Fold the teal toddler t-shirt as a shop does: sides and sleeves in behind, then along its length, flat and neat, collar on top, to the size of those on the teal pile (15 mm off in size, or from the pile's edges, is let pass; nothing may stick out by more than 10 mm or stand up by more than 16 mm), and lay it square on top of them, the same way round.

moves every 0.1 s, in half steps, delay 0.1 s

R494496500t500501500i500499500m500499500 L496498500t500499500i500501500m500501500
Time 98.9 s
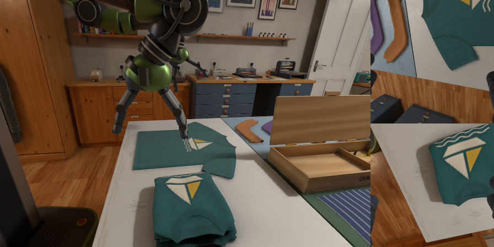C522 R481538345500600500600500497126t500425646i512574647m488574647e416452348 L505529456548588499412548502126t500575645i512426647m488426647e407467459

Rt500502501i500498501m500498501 L492498492500498498500t500497501i500502501m500502501
R494498498498504498500t500507503i500494502m500494502 L485500481498496498500t500492503i500506502m500506502
R496502496498508496500t500503500i500499500m500499500 L480502469496492498500t500497500i500501500m500501500
R498506492496514492500t500509503i500493502m500493502 L478506463496490498500t500491503i500507502m500507502
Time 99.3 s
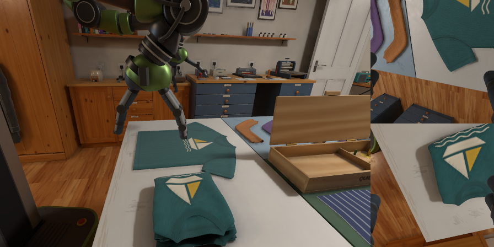C522 R481538345500600499600500496124t500429647i512570648m488570648e416452348 L504529455548587499413548501124t500570647i512429648m488429648e405468459

R501508490495518490500t500499498i500499499m500499499 L478508459496490496500t500500498i500501499m500501499
R503508488493522490500t500500498i500498499m500498499 L477512455496490496500t500499498i500502499m500502499
R503510486493524490500i500500498m500500498 L475512453494488498500i500501498m500501498
R503510486493526488500t500502499i500498499m500498499 L475512451494488498500t500497499i500502499m500502499
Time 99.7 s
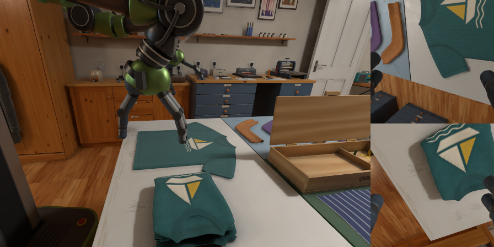C522 R482540343505600496599494485119t500431646i512567648m488567648e414455347 L501531447550587500414550494118t500568646i512432647m488432647e401471456

R503512486493528488500t500504499i500497499m500497499 L471514450494486498500t500495500i500504500m500504500
R503510486493528488500t500505500i500496500m500496500 L467514448494486498500t500495500i500505500m500505500
R501510486493530488500t500505500i500496500m500496500 L461516446494486500500t500495500i500505500m500505500
R501510486493532488500t500505500i500495500m500495500 L459514444492484500500t500496500i500504500m500504500
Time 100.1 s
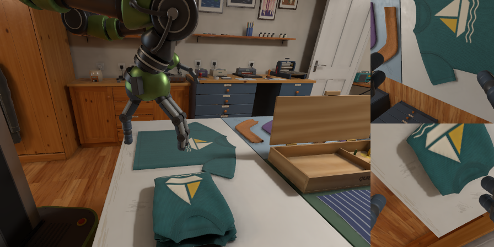C522 R483543340511599491594487469111t500436645i512563647m488563647e411458346 L496534438551586501415550485108t500562646i512437647m488437647e397474453

R499510486493536488500t500505500i500495500m500495500 L455516443492484500500t500495500i500504500m500504500
R499508484493536488500t500505500i500495500m500495500 L452516441490482501500t500496500i500505500m500505500
R495510484495538488500t500505500i500495500m500495500 L449518443490482503500t500495500
R495508484497538488500t500505500i500495500m500495500 L445516443490482505500t500496500i500505500m500505500
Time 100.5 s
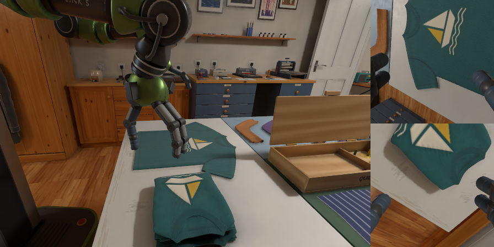C522 R484545337514598484585479451099t500442645i512558647m488558647e408462345 L488537428550587502417549474097t500557646i512443647m488443647e391478451

R493508486497540490500t500505500i500495500m500495500 L441516443490482505500t500496500i500505500m500505500
R491506486497542490500i500498500m500498500 L436516442490482505500t500496500i500505500m500505500
R489506489497544490500t500511501i500492501m500492501 L435514444490482505500t500495500i500505500m500505500
R487506489499544490500t500504500i500496500m500496500 L431514446490482507500i500503500m500503500
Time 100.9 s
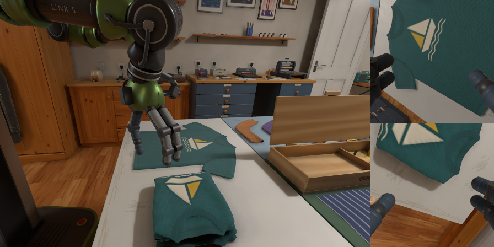C522 R483546334516596479568474432089t500447645i512553647m488553647e403467344 L478540417547588503419545462087t500552646i512448647m488448647e384481449

R485506491502544492500t500504500i500495500m500495500 L427514448490482509500t500489500i500508500m500508500
R483504491502544494500i500501500m500501500 L425514448491482511500t500496500i500504500m500504500
R484502493504544494500t500509500i500495500m500495500 L421514451491482511500t500496500i500505500m500505500
R484502495504544494500t500504500i500496500m500496500 L419512453491482511500t500496500i500503500m500503500
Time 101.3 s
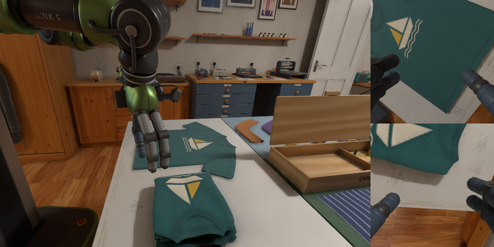C522 R481548332514596475546472416079t500453646i512549647m488549647e398471343 L466543408543590503422538451074t500545646i512454647m488454647e376484448

R482502497506544494500t500504500 L417512457491482513500t500490499i500508500m500508500
R480502497506544496500t500502500i500496500m500496500 L415510459491482515500t500498500i500502500m500502500
R478500501508544496500t500504500i500495500m500495500 L416508463493484514500t500491499i500508500m500508500
R478500503508542498500 L414506465493484514500t500500501i500504500m500504500
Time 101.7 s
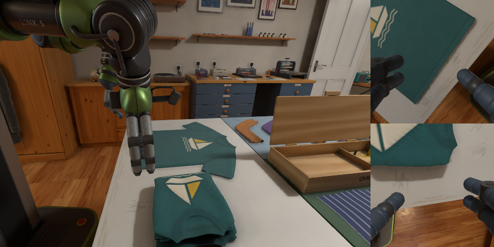C522 R478548331510596475521473406068t500458646i512544647m488544647e392475342 L452545400535594502426530440063t500539645i512459647m488459647e369487448

R480498505510542497500t500504500i500495500m500495500 L416506469493484514500t500498500i500505500m500505500
R478498505510540497500t500504500i500495500m500495500 L416504471493484514500t500496500i500503500m500503500
R480496505510540497500t500505500i500495500m500495500 L416504473495486516500t500497500i500504500m500504500
R478496507512538499500t500504500i500495500m500495500 L416502477495486516500t500494499i500504499m500504499
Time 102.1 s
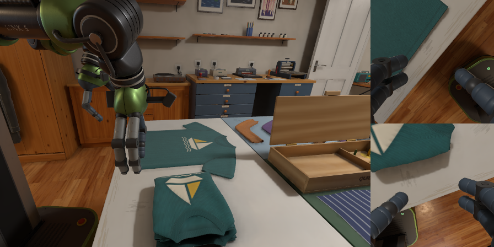C522 R475548332505598479496479402058t500463646i512538647m488538647e387478342 L437546394527596502430521432053t500535645i512464647m488464647e361489450

R481494509512536499500t500505500i500495500m500495500 L419500479495486516500t500488497i500510498m500510498
R481496511512534499500i500495500m500495500 L421500483495486516500t500498500i500502500m500502500
R483494513512534499500t500506499i500496499m500496499 L425498484497488516500t500493499i500506500m500506500
R483494513512532499500t500511497i500492498m500492498 L427498486497490516500t500505502i500499501m500499501
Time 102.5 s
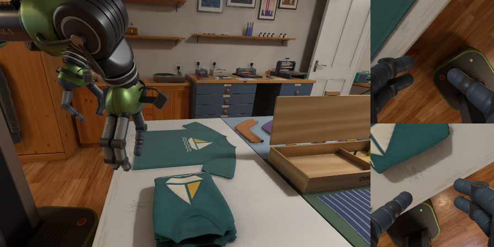C522 R471548334501599485475486404047t500468646i512533647m488533647e382481342 L423546389517598501434512426040t500527644i512470646m488470646e355490452

R483492513512530499500t500499500i500499500m500499500 L431498488497490514500t500504501
R485492511512528501500t500496501 L433498490497490514500
R485492511512526501500i500502501m500502501 L438496494499490514500
R487490511512524501500 L442496495499492514500
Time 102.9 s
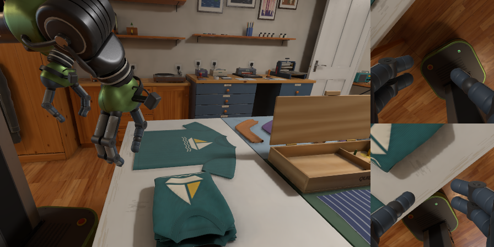C522 R469547336499600493457493410043t500470645i512530647m488530647e378483342 L411546387508600500438506422043t500531645i512470646m488470646e350491455

R487492513512520499500 L448494495499494512500
R489492513510518499500 L450494497499494512500
R493492510508514500500 L462496498
hold
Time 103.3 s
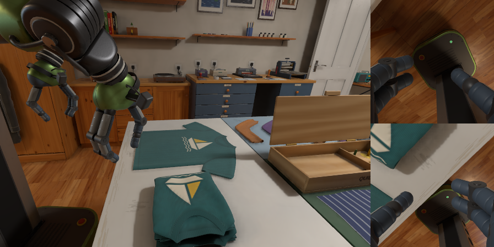C522 R467546338498600500447499416045t500468646i512530647m488530647e375484343 L401545386501600500441501419044t500531645i512470646m488470646e347491457

L492498500500498502500
hold
hold
hold
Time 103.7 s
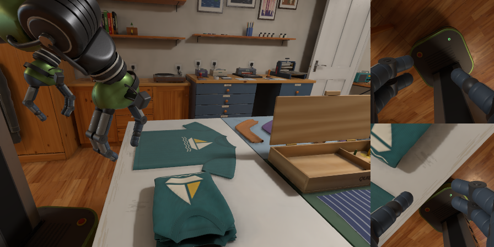C522 R467545338498600501444500417045t500468646i512530647m488530647e374485343 L400545386500600500442500419044t500531645i512470646m488470646e346491458

hold
R496498500
R494498502 L496498502
hold
R496496502 L496500502
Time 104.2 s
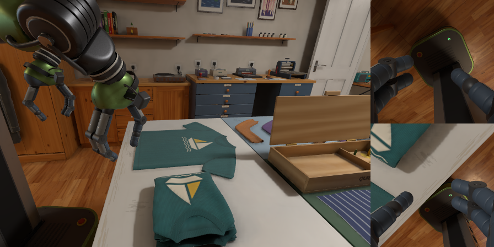C522 R466545338498600501445500417045t500468646i512530647m488530647e374485343 L400545386499600500442500419044t500531645i512470646m488470646e346491458

hold
hold
hold
B500500501
B503498507
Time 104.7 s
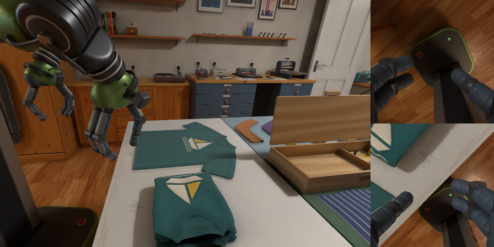C522 R466545338498600501445500417045t500468646i512530647m488530647e373485343 L400545386499600500442500419044t500531645i512470646m488470646e346491458

B508494517
B515490529
B520487541
B526485551
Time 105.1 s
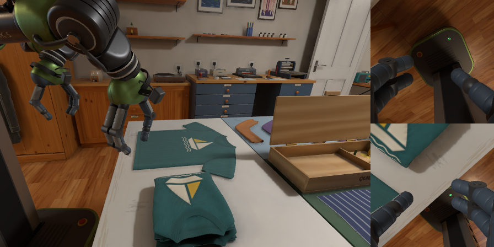C522 R473544345498600501450500414045t500468646i512530647m488530647e379485343 L404545388500600500447500415044t500531645i512470646m488470646e347491457

B530482560
B534480567
B536478573
B538477577
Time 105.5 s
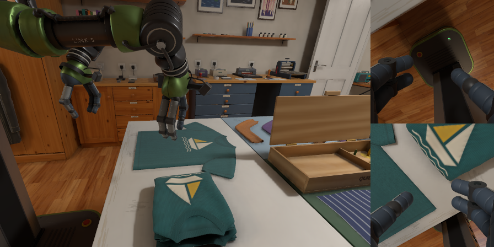C522 R496545365498600501466500406045t500468646i512530647m488530647e402485346 L420545395499600500463500407044t500531645i512470646m488470646e350491453

B540477580
B541477581
B540477579
B537478576
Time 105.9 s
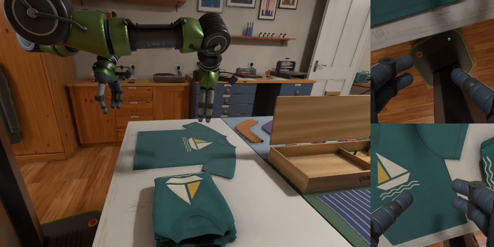C522 R518545397498600500489500401045t500468646i512530647m488530647e430485357 L437545409499600500486500401044t500531645i512470646m488470646e355491449

B535480571
B532481564
B528483556
B523486547
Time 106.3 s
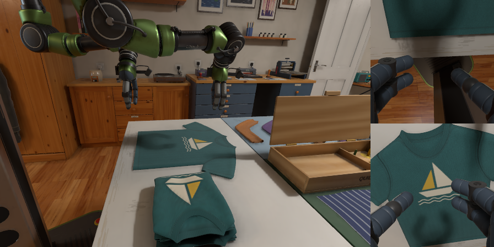C522 R530545428498600499509500400045t500468646i512530647m488530647e453485372 L449545424499600500506500400044t500531645i512470646m488470646e360491447

B517489537
B512492525
B506496513
hold
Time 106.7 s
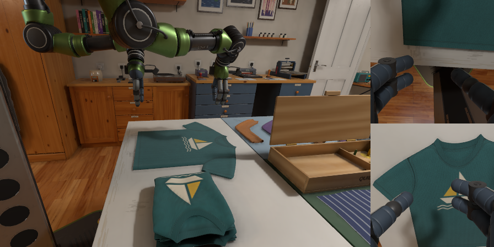C522 R534545444498600499519500402045t500468646i512530647m488530647e463485382 L453545432499600500516500401044t500531645i512470646m488470646e363491446

hold
hold
hold
hold
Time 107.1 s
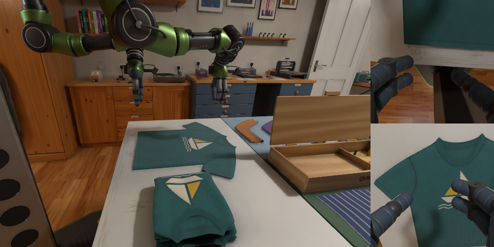C522 R533545444498600499519500402045t500468646i512530647m488530647e464485382 L452545431500600500516500401044t500531645i512470646m488470646e363491446

hold
hold
hold
hold
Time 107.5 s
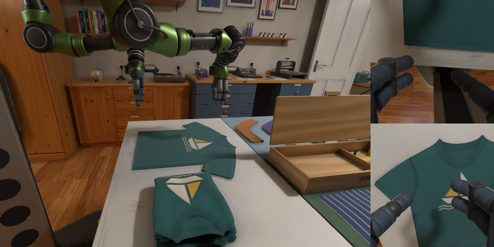C522 R534545445498600499519500402045t500468646i512530647m488530647e464485383 L453545432499600500516500401044t500531645i512470646m488470646e364491446

L496500500
R498508500e502510502 L498510500e502510500
R498526500e502526502 L498526500e502526500
R498544500e502542502 L500544500e502542500
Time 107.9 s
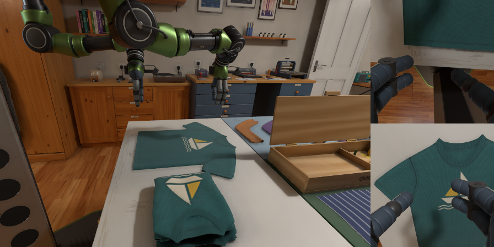C522 R533546445498600499519500402045t500468646i512530647m488530647e464485383 L453546432500600500516500401044t500531645i512470646m488470646e364491446

R498558500e502548502 L498558500e502550500
R498560500e502550502 L498562500e502552500
R498556500e502550502 L498558498e502552500
R498550500e502550502 L498550498e502552500
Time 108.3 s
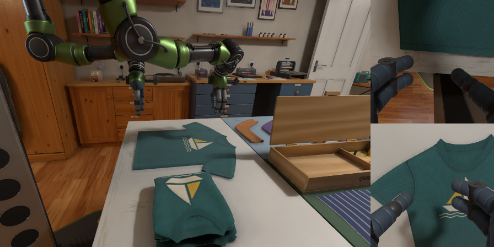C522 R534556445498600499519500402045t500468646i512530647m488530647e464493383 L453556432499600500516500401044t500531645i512470646m488470646e364499446

R498548498e502550502 L498546498e502552500
R498544498e502550500 L498542500e502552500
R498532498e500548500 L498534500e502548500
R498516500
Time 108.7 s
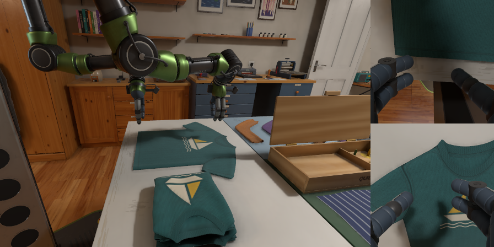C522 R534565445498600499519500402045t500468646i512530647m488530647e464502383 L453565432500600500516500401044t500531645i512470646m488470646e364508446

hold
hold
hold
hold
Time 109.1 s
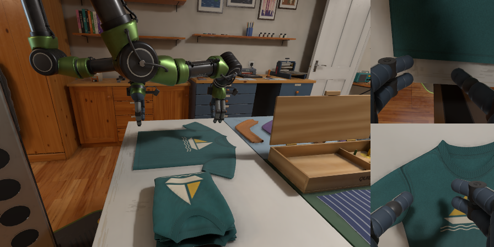C522 R534566445498600499519500402045t500468646i512530647m488530647e464506383 L453566432500600500516500401044t500531645i512470646m488470646e364512446

R498506502 L498508500
R500514502 L498514502
R500522504 L500522502
R500528506500500498500 L500528504
R502532506 L500532504500498500500
